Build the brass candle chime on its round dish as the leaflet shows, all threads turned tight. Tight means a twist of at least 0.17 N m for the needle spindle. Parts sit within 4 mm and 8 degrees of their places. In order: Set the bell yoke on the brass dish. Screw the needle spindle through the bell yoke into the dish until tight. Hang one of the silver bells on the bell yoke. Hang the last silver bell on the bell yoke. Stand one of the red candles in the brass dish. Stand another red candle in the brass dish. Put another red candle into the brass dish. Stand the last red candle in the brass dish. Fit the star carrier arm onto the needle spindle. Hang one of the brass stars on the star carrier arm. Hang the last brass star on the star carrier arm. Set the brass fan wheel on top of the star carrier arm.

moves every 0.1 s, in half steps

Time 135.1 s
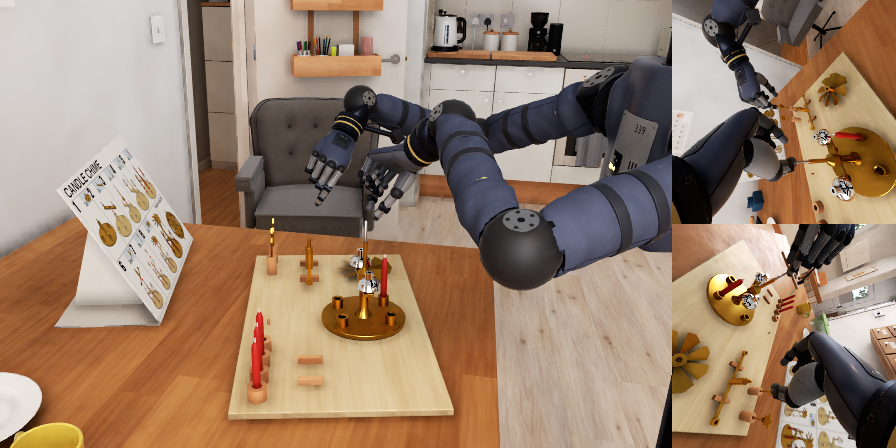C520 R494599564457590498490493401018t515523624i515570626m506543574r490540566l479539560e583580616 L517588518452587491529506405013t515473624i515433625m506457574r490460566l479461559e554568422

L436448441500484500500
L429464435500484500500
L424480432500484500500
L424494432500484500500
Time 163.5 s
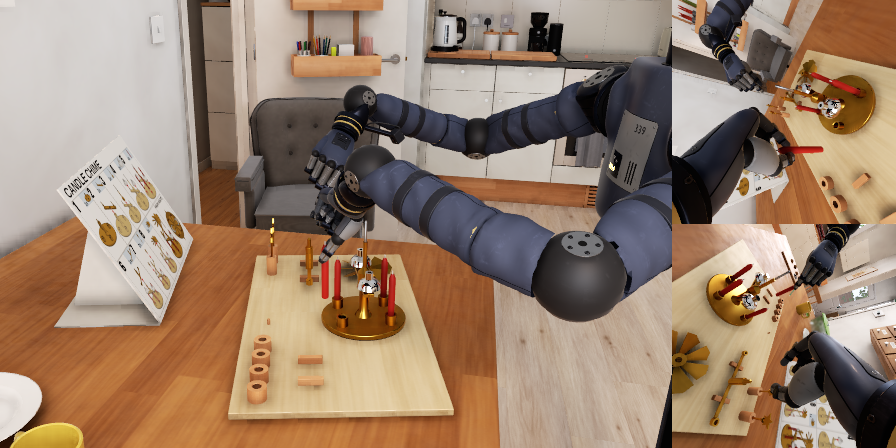C520 R494599564457590498490493401018t515523624i515570626m506543574r490540566l479539560e583580616 L499600494454588514482507402001t515465624i516443626m507455563r490457555l478458551e563569404

L543536568500532500500
L526540541500520500500
L511536514502510499500
L503522500502504499500
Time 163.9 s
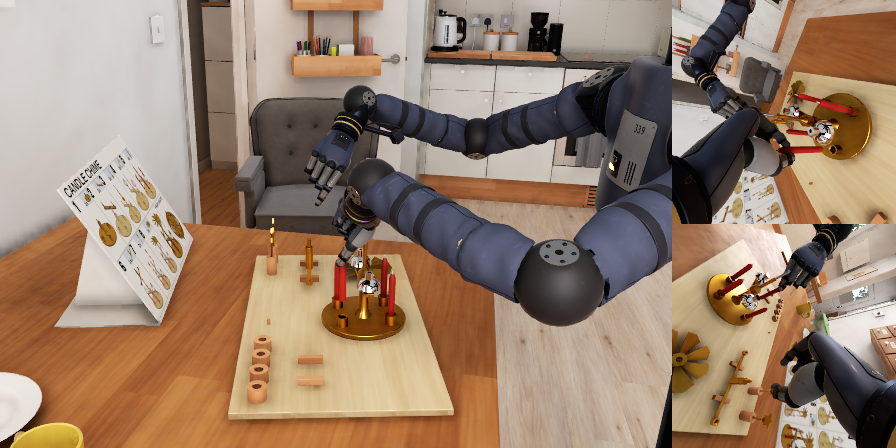C520 R494599564457590498490493401018t515523624i515570626m506543574r490540566l479539560e583580616 L505608504458588522466507406001t515465624i516443626m507455563r490457555l478458551e562574409

hold
L500500500
hold
hold
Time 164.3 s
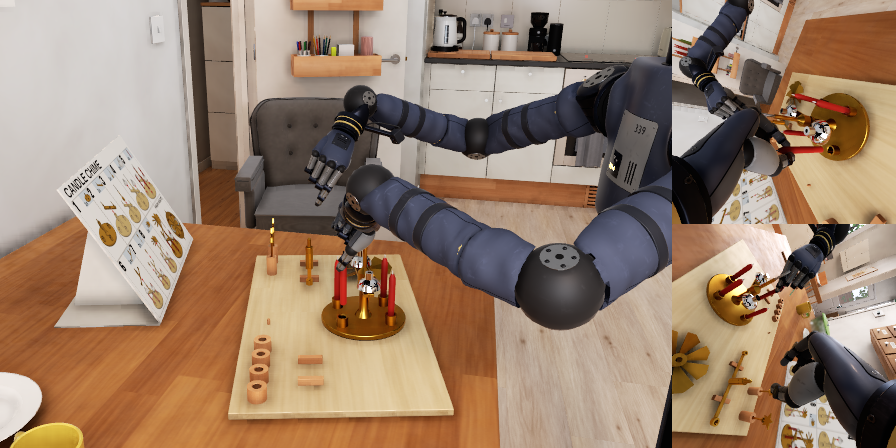C520 R494599564457590498490493401018t515523624i515570626m506543574r490540566l479539560e583580616 L505608504458588522466507406001t515465624i516443626m507455563r490457555l478458551e562574409

L501502502497500502500
L500506503494500505500
L500508503
L501510502
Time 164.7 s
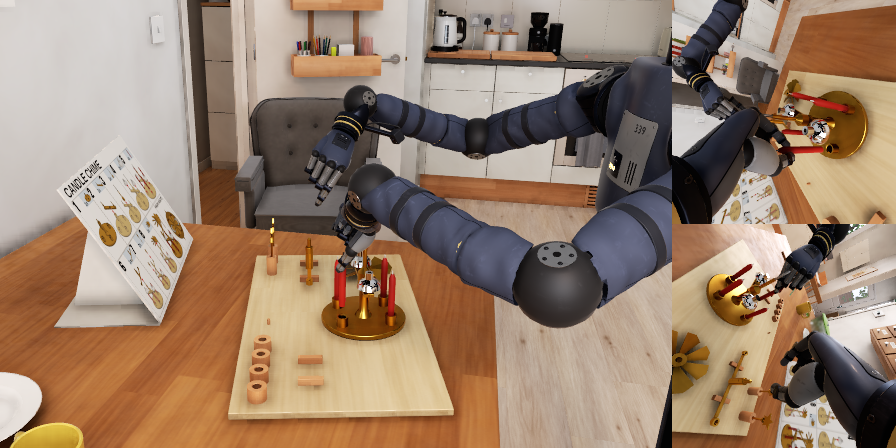C520 R494599564457590498490493401018t515523624i515570626m506543574r490540566l479539560e583580616 L505609504456588520466504406001t515465624i516443626m507455563r490457555l478458551e561574410

L502512499
L500512497
L499512498
L500512500
